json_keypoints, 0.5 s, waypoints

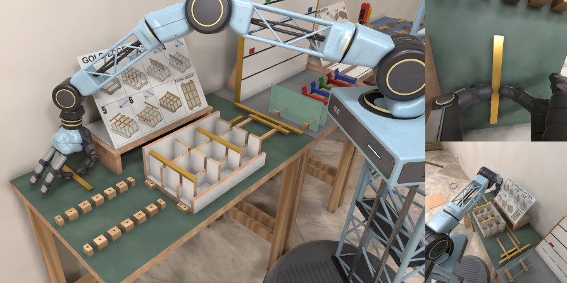R 944 -202 8, 12 10 -99, 77 62 16, 9, tips 0 -18 158, 30 112 167, 0 14 160, -30 115 165. Base. Camera 674 797 768, -15 -82 -55, -99 16 3
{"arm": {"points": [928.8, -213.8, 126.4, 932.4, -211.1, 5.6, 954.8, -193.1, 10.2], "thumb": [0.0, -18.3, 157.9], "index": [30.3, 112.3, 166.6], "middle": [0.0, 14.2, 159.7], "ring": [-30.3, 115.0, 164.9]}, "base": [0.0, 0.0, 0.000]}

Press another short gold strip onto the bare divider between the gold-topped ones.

{"arm": {"points": [929.4, -213.7, 207.6, 936.3, -208.2, 87.5, 951.8, -195.8, 90.6], "thumb": [0.0, -13.6, 155.7], "index": [30.3, 105.0, 170.7], "middle": [0.0, 6.7, 156.1], "ring": [-30.3, 105.4, 170.8]}, "base": [0.1, 0.0, 0.000]}
